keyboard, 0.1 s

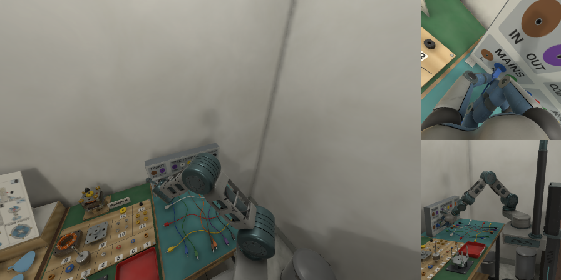R -276 684 584, -31 71 63, 90 1 44, 0, tips 0 -10 158, -22 0 94, 0 10 157, 18 0 123. Base. Camera 760, 0 51 86, 100 0 0

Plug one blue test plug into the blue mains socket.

> a1 r1 w3 x1
